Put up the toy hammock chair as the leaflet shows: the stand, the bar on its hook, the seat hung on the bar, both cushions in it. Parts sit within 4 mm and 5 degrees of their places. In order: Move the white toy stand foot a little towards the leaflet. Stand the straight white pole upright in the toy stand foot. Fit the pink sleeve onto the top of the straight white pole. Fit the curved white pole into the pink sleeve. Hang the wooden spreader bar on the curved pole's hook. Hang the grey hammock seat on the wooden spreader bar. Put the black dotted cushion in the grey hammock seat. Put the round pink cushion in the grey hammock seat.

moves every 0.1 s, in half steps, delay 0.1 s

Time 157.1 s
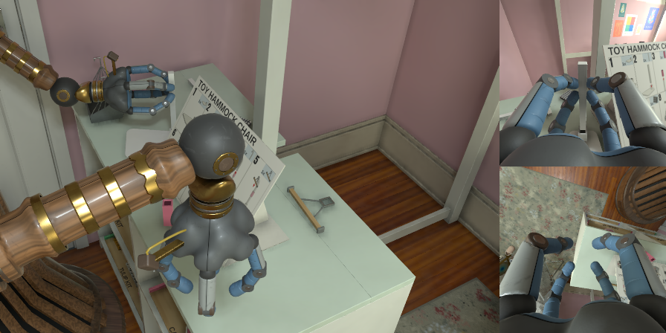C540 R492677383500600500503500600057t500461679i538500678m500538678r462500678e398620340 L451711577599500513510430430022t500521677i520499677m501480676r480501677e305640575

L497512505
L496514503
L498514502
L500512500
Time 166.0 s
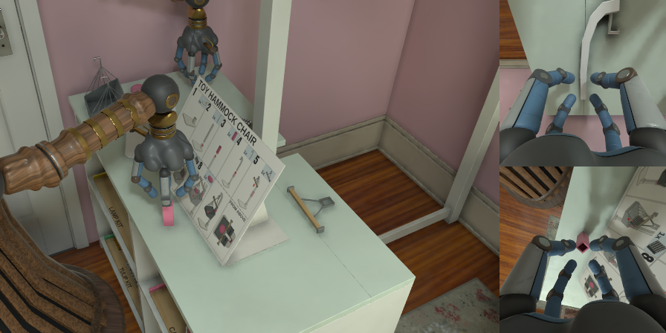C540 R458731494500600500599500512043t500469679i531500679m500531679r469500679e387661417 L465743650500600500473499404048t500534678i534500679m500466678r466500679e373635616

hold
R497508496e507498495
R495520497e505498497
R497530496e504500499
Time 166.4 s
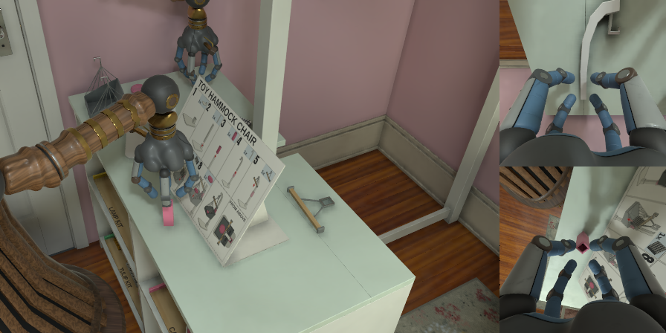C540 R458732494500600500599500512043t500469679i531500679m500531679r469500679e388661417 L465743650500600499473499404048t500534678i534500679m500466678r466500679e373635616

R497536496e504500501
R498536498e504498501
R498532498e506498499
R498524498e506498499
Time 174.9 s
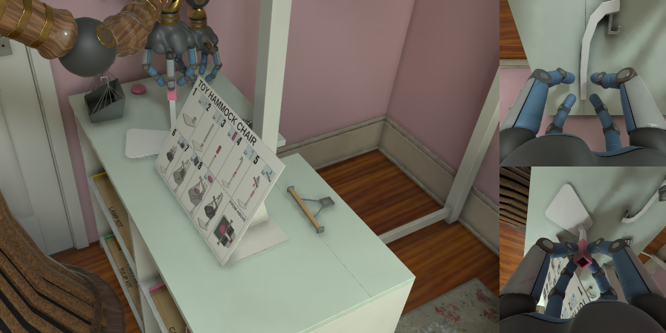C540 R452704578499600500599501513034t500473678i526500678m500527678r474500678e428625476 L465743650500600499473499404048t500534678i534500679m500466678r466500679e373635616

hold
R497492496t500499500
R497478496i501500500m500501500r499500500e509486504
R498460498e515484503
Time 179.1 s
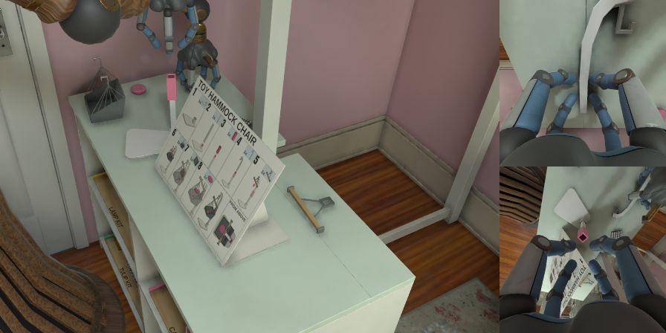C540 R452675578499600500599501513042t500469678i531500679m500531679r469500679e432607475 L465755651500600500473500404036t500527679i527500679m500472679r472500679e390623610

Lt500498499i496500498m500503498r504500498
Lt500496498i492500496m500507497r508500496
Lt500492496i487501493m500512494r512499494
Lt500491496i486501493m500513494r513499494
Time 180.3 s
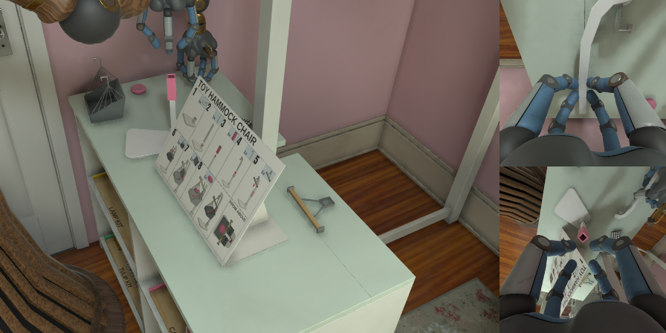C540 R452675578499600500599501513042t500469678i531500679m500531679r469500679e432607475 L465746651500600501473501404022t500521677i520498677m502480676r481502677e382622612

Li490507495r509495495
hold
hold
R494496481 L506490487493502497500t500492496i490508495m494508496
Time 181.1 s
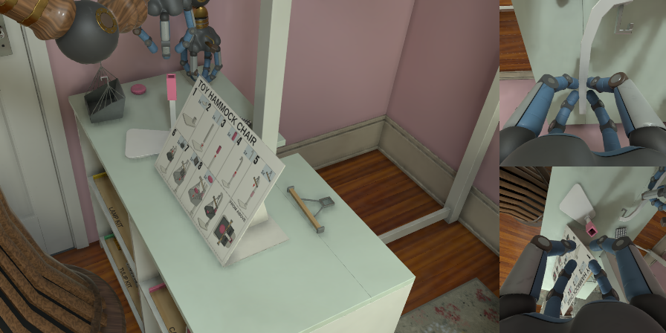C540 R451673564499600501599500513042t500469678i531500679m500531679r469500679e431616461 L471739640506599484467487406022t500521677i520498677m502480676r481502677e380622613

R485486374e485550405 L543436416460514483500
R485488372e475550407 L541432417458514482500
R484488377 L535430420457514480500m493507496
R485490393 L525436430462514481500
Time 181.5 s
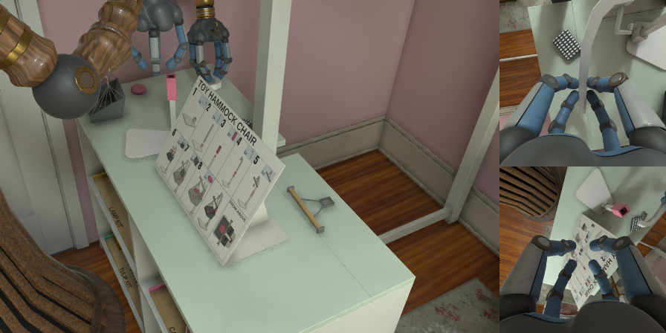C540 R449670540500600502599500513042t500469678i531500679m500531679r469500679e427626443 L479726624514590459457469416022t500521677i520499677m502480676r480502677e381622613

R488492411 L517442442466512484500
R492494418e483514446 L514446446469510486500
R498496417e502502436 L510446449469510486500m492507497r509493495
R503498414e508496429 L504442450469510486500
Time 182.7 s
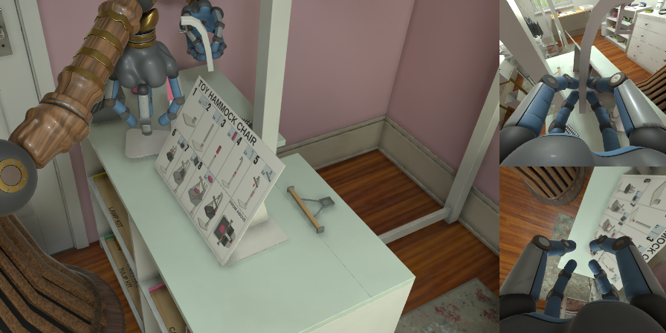C540 R454670479500600501599500513042t500469678i531500679m500531679r469500679e417627384 L473685589520523405426440470022t500521677i520498677m501479677r480501677e377628606

R515506413e537422401 L402474458462510503500e451504501
R509502443e530438435 L404488460469508510500e451496508
R502500471e520462469 L422498468478508511500e462490514
R500500490 L447502480487506509500e478488514
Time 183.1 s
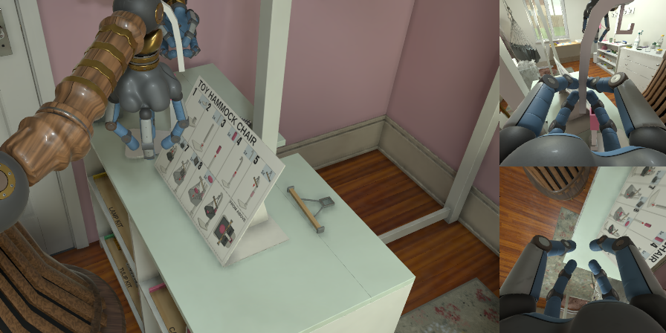C540 R456671465500600501599500513042t500469678i531500679m500531679r469500679e423614367 L455680581515501401427432488022t500521677i520498677m501479677r480501677e365628607

L473502487493504505500e494492511
L489500494
hold
hold
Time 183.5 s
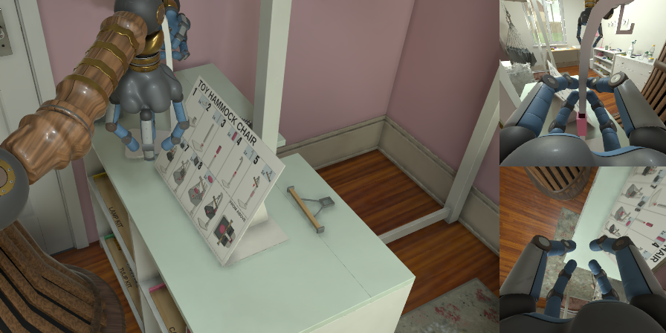C540 R456671465499600500599501513042t500469678i531500679m500531679r469500679e423614367 L451681580513498401429430492022t500521677i520498677m501479677r480501677e363627608

L497498496
hold
hold
L498500498
hold
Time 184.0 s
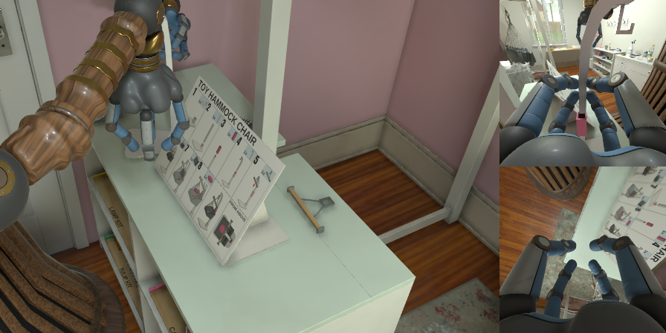C540 R456671465499600500599501513042t500469678i531500679m500531679r469500679e423614367 L451681579513499401429430492022t500521677i520498677m501479677r480501677e363627608

L497498496
hold
hold
L500504498502500502500
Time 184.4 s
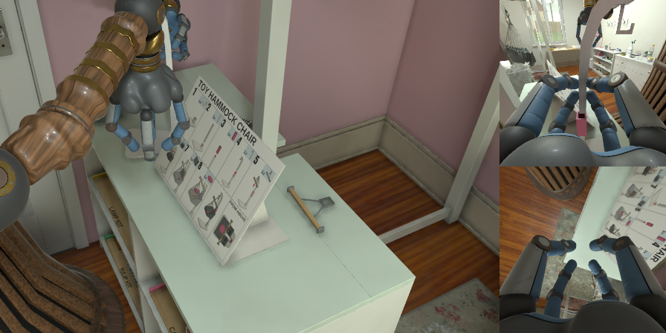C540 R456671465499600500599501513042t500469678i531500679m500531679r469500679e423614367 L451681579513499401429430492022t500521677i520498677m501479677r480501677e363627608

L504510499503500504500
L504512499503500504500
L500512498
L498510498
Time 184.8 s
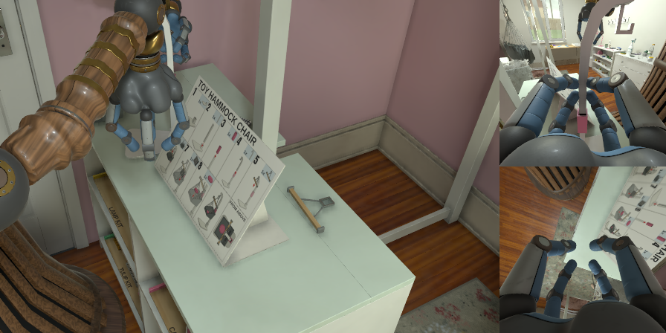C540 R456671465499600500599501513042t500469678i531500679m500531679r469500679e423614367 L452684580513501401430429490022t500521677i520498677m501479677r480501677e365627608

L497508496
L497504496
hold
hold
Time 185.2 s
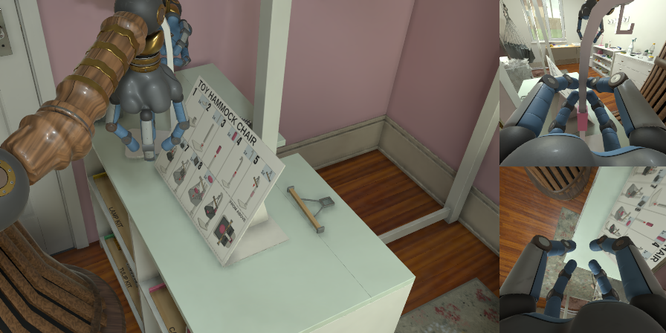C540 R456671465499600500599501513042t500469678i531500679m500531679r469500679e423614367 L452686579513501401430429490022t500521677i520498677m501479677r480501677e366627608

L496502499
L496508499
L498514498
L500520498
L499522496
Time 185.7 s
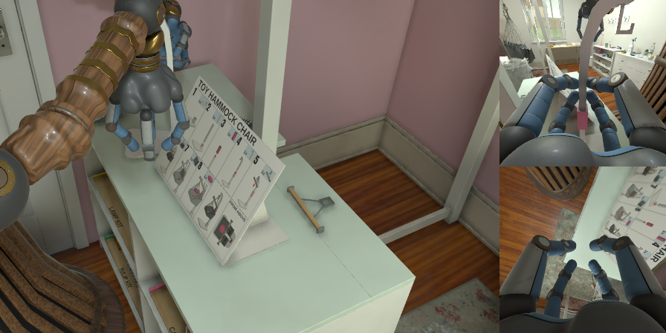C540 R456671465499600500599501513042t500469678i531500679m500531679r469500679e423614367 L452688580513501401430429490022t500521677i520498677m501479677r480501677e368627608

L497520496
L498516498
L498510498
L498504498
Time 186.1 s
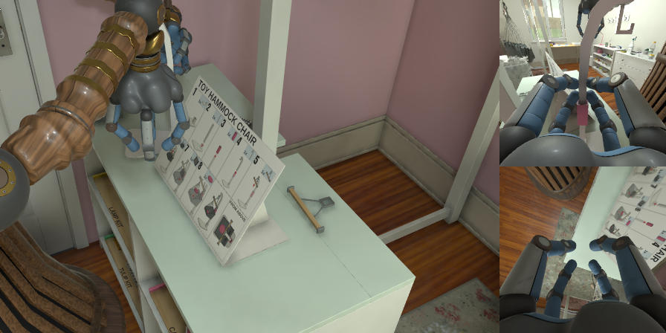C540 R456671465499600500599501513042t500469678i531500679m500531679r469500679e423614367 L452693580513500401430429491022t500521677i520498677m501479677r480501677e373627607

hold
hold
hold
Lt501495498i495504498m496504498r505496498
Lt500499500i499500500m500500501r500499500
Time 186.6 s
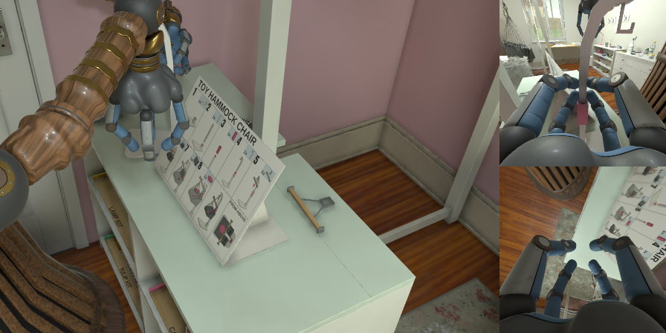C540 R456671465499600500599501513042t500469678i531500679m500531679r469500679e423614367 L452693580513500401430429491022t500522677i520499677m502480677r480502677e373627607

Lt500501500i501500500m500499500r499500500
Lt500501500i501500500m499498500r498499500
Lt500502499i502500499m499497499r497499500
Lt500502499i502500499m499497500r497499500
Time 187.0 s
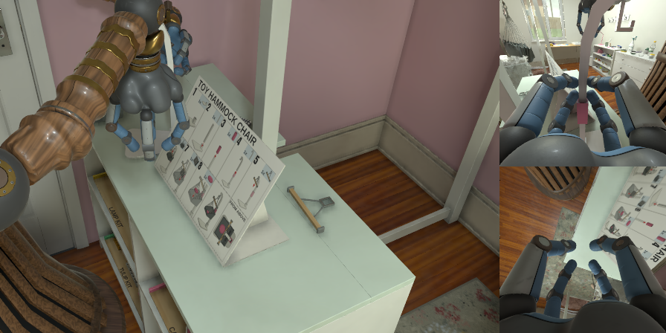C540 R456671465499600500599501513042t500469678i531500679m500531679r469500679e423614367 L452693580513500401430429490027t500524678i523498678m502478677r478502677e373628607

Lt500510500i511501500m498489501r488498501
Lt500510501
Lt500507501i509501501m499492501
Li504501501
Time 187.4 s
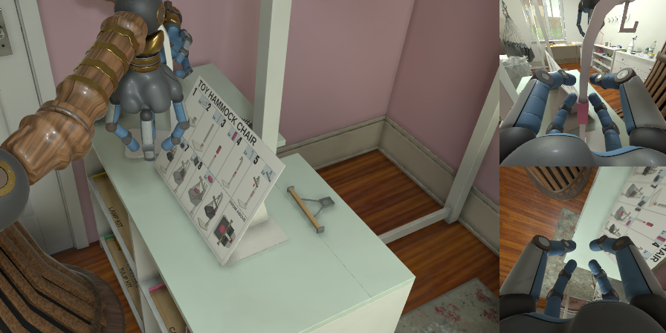C540 R456671465499600500599501513042t500469678i531500679m500531679r469500679e423614367 L452693580513501401430429490045t500533678i531499678m500469678r468501678e373628607

L496496501504498499500m500498501
L493490505511494502500
L488484513521490502500e425490515
L485478517527486503500e408484518
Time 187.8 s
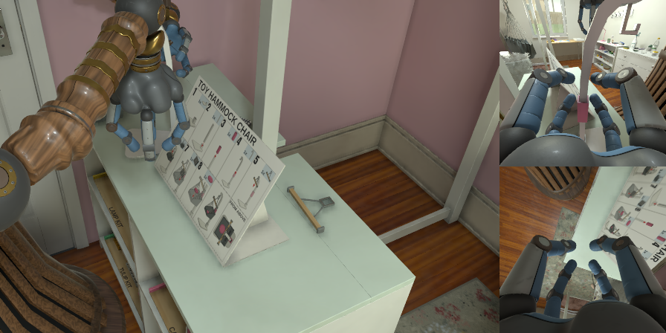C540 R457671465499600500599501513042t500469678i531500679m500531679r469500679e423614367 L452692581517509402432429482049t500534679i534500679m500466679r466501678e364627609

L483476520531484504500e402482511
L483476520533484504500e405480506
L483476520533484504500e413478503
L485476519531482504500e419474502
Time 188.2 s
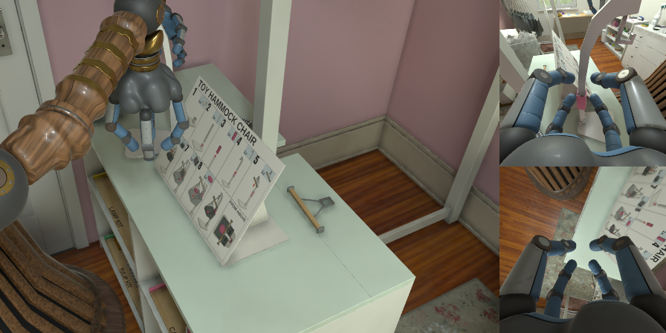C540 R456671465499600500599501513042t500469678i531500679m500531679r469500679e423614367 L449688586528533410437435457049t500534679i534500679m500466679r466500678e342622610

L487478519529484502500e431474501
L489482514523488502500
L490486510515492501500
L498498498500500500500
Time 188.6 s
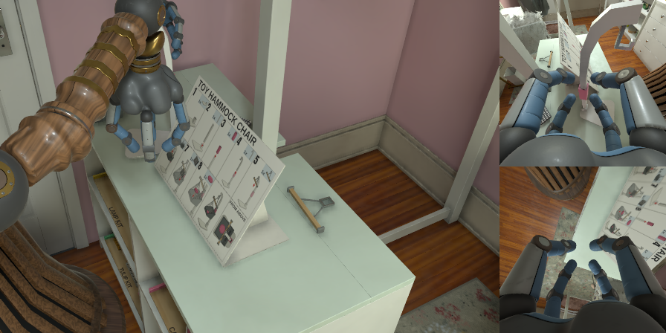C540 R457671465499600500599501513042t500469678i531500679m500531679r469500679e423614367 L448686588533544416441440445049t500534678i534500679m500466679r466500678e334619610

hold
hold
hold
hold
Le504508491
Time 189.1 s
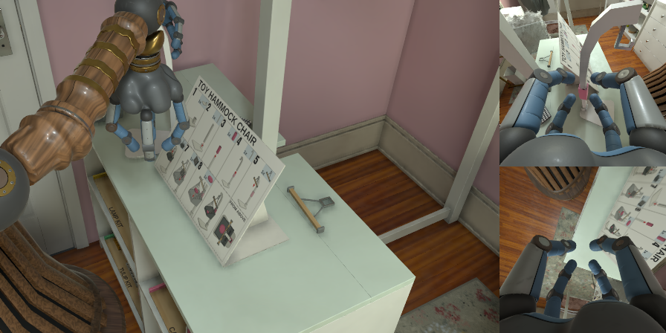C540 R456671465499600500599501513042t500469678i531500679m500531679r469500679e423614367 L448686588533544417442440445049t500534678i534500679m500466679r466500678e333619610

Le507522474
L499498496e511534461
Le513538455
Le515536454
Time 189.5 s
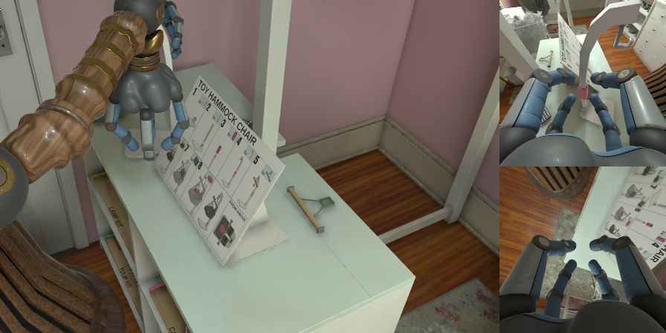C540 R456671465499600500599501513042t500469678i531500679m500531679r469500679e423614367 L448686589533544417442440445049t500534678i534500679m500466679r466500678e335625603

Le518534456
Le520532455
Le522532457
Le524530457
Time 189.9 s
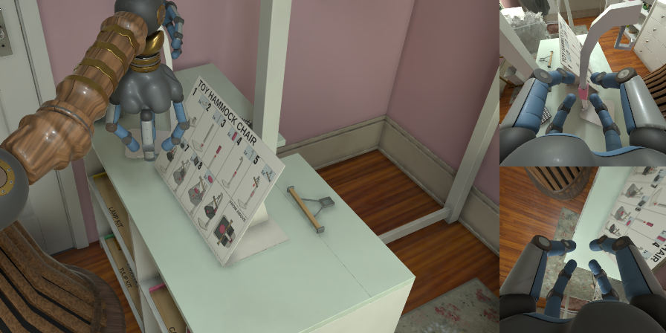C540 R456671465499600500599501513042t500469678i531500679m500531679r469500679e423614367 L448686588533544417442440445049t500534678i534500679m500466679r466500678e337631595

Le528528456
Le522518469
hold
hold
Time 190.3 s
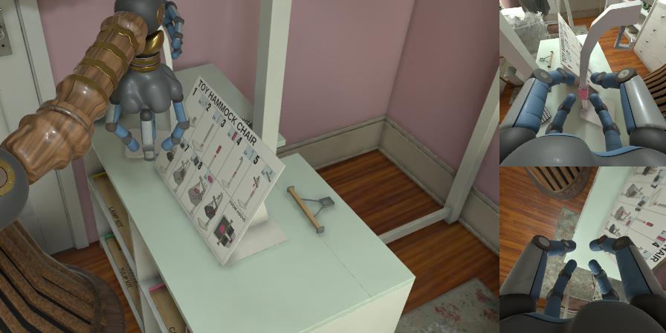C540 R456671465499600500599501513042t500469678i531500679m500531679r469500679e423614367 L448686588533544417442440445049t500534678i534500679m500466679r466500678e342637585

hold
L501494504504496497500
L506490511509490496500
L516482521518480497500
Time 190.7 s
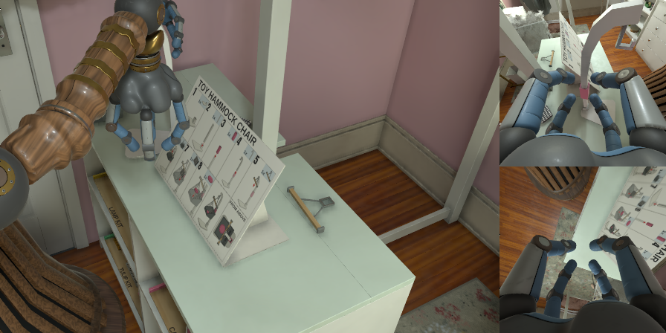C540 R456671465499600500599501513042t500469678i531500679m500531679r469500679e423614367 L449686589535546418442442443049t500534678i534500679m500466679r466500678e342637585

L524476530526472495500
L530470537529466492500
L534466540531462492500
L537456533531460492500
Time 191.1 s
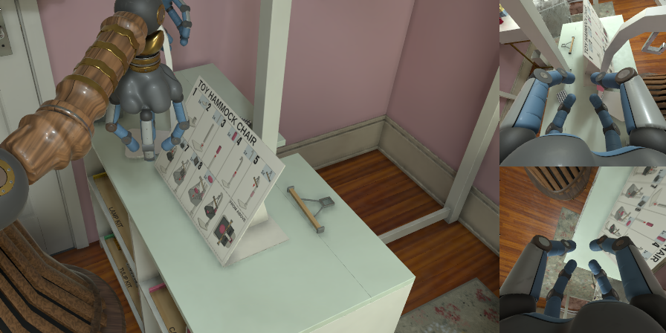C540 R456671465499600500599501513042t500469678i531500679m500531679r469500679e423614367 L455681598553558438455457421049t500534678i534500679m500466679r466500678e336638578

L542446524529462492500
L544436504523468493500
L542428484516474497500
L536424464510482500500
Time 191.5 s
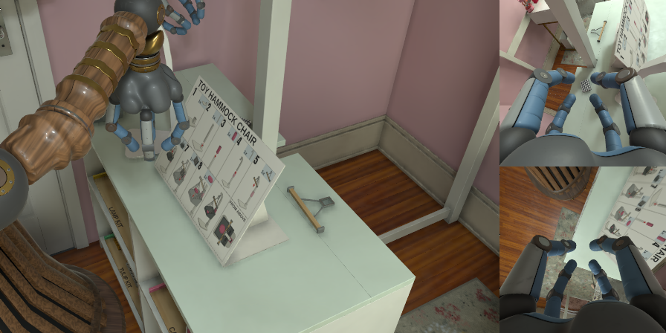C540 R456671465499600500599501513042t500469678i531500679m500531679r469500679e423614367 L467667602569565469479477405049t500534678i534500679m500466679r466500678e332640567

L529426451506488501500
L525432450507492503500
L520442457511494502500e519506502
L514460469508496500500
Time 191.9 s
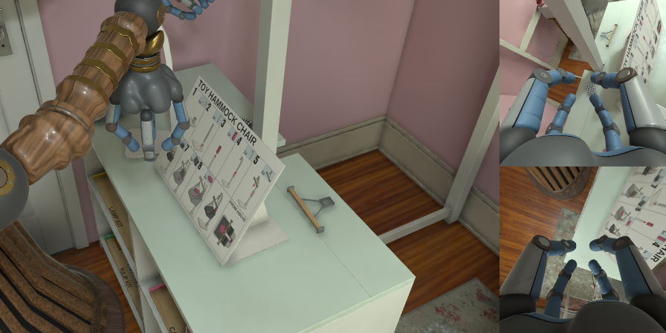C540 R456671465499600500599501513042t500469678i531500679m500531679r469500679e423614367 L473652592570568479487483402049t500534678i534500679m500466679r466500678e335641566

L506476480506500501500
L502488489
hold
L498500498500500498500
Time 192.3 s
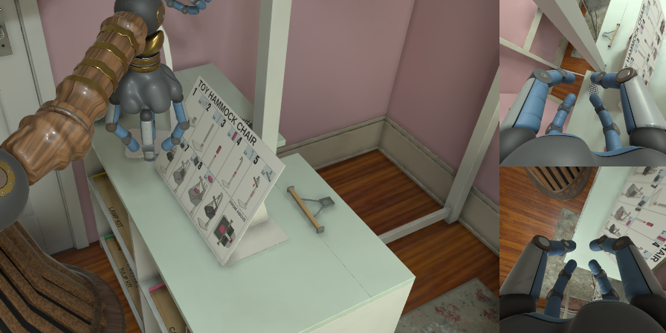C540 R456671465499600500599501513042t500469678i531500679m500531679r469500679e423614367 L474649590570569481487486402049t500534678i534500679m500466679r466500678e337642566

hold
hold
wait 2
L500498498
hold
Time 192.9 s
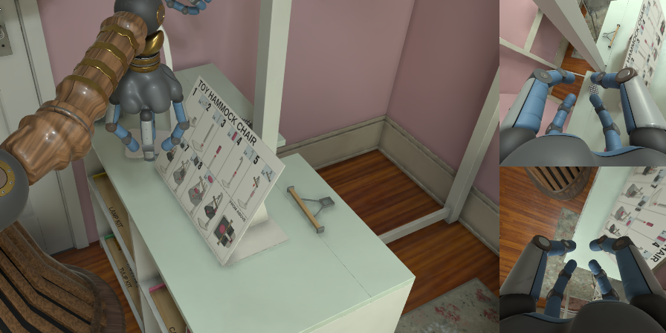C540 R456671465499600500599501513042t500469678i531500679m500531679r469500679e423614367 L474650590570569481487486402049t500534678i534500679m500466679r466500678e336642566

hold
hold
B501498499
B505490499
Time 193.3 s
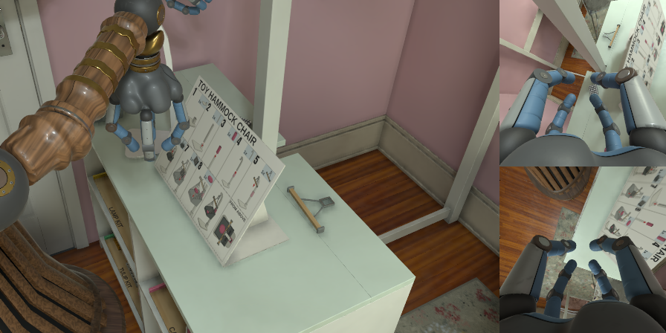C540 R456671465499600500599501513042t500469678i531500679m500531679r469500679e423614367 L475650590570569481487486402049t500534678i534500679m500466679r466500678e336642566

B511479500
B517469501
B521460500
B525453500
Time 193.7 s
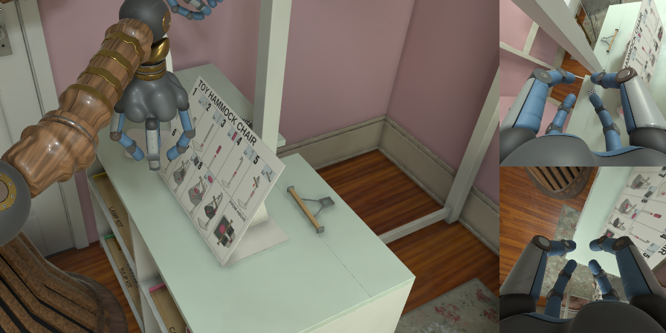C540 R463671453499600500599501513042t500469678i531500679m500531679r469500679e429613354 L481650577570568480487485402049t500534678i534500679m500466679r466500678e343642553

L499498496 B528447500
B529444500
B529444501
B529446501
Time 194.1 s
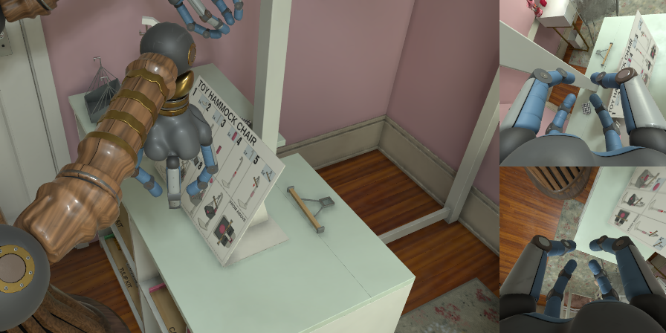C540 R473671430499600500599501513042t500469678i531500679m500531679r469500679e438614336 L492650555570569481487486402049t500534678i534500679m500466679r466500678e352642535

B527448500
B524453500
B521460500
B517469500
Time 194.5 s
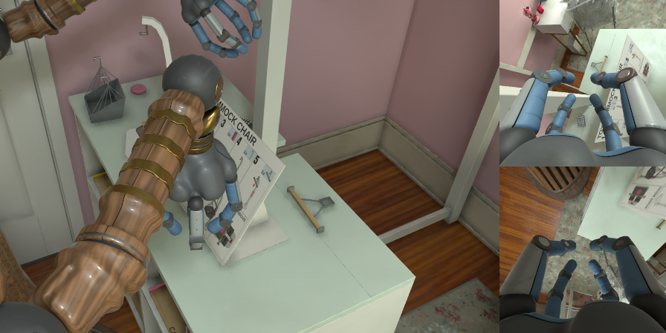C540 R485671406499600501599501514042t500469678i531500679m500531679r469500679e452614309 L503649531570569481487486402049t500534678i534500679m500466679r466500678e365642508

B511479500
B505490500
hold
hold
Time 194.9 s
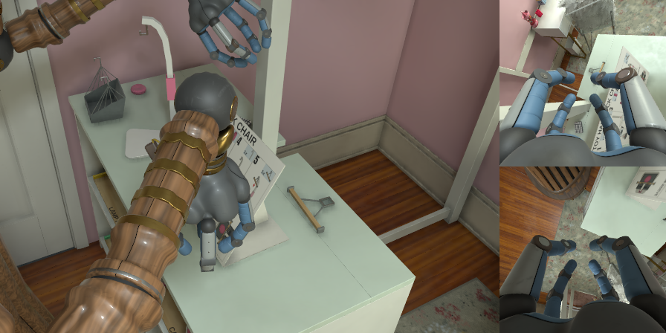C540 R488671400499600501599501513042t500469678i531500679m500531679r469500679e455614303 L506649525570569481487486402049t500534678i534500679m500466679r466500678e368642502

hold
hold
hold
hold
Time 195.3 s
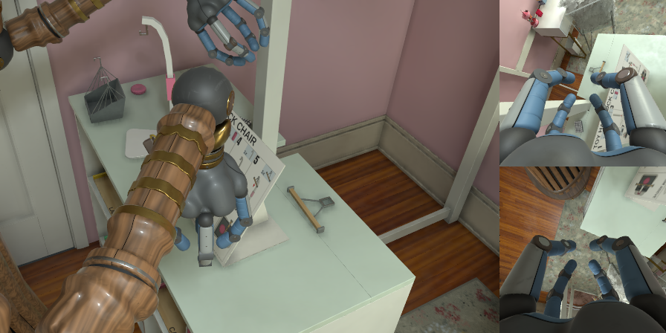C540 R488671401499600500599501514042t500469678i531500679m500531679r469500679e455614303 L506650526570569481487486402049t500534678i534500679m500466679r466500678e368642502

hold
hold
hold
hold
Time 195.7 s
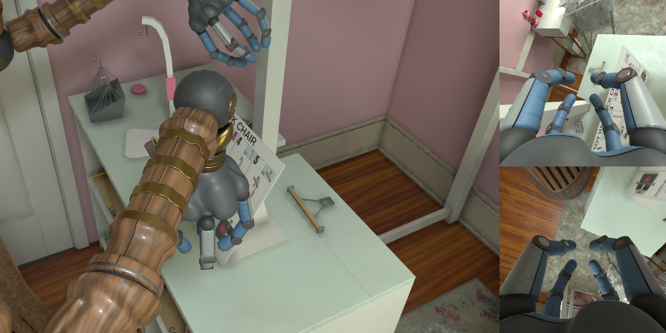C540 R488671401499600500599501513042t500469678i531500679m500531679r469500679e455614303 L506649526570569481487486402049t500534678i534500679m500466679r466500678e368642502

R498504498 L498504498
R500518498e500518500 L500518498e504520499
R500536498e502536502 L498534498e506538499
R498546498e500544500 L498544498e504546499
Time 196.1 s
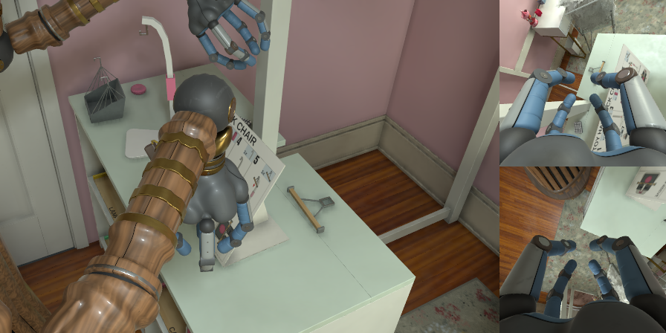C540 R488676401499600500599501513042t500469678i531500679m500531679r469500679e455618303 L506654526570569481487486402049t500534678i534500679m500466679r466500678e368646502

R498548498e498544500 L498546498e500542500
R498544498e498542500 L498544498e500542500
R496534499e502540502 L496534499e506542499
R498518498e506530501 L496518499e510536500
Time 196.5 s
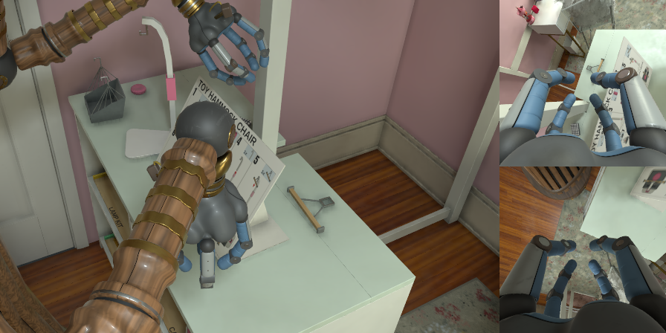C540 R488685401499600500599501513042t500469678i531500679m500531679r469500679e454625303 L506663526570569481487486402049t500534678i534500679m500466679r466500678e367652502

hold
hold
hold
hold
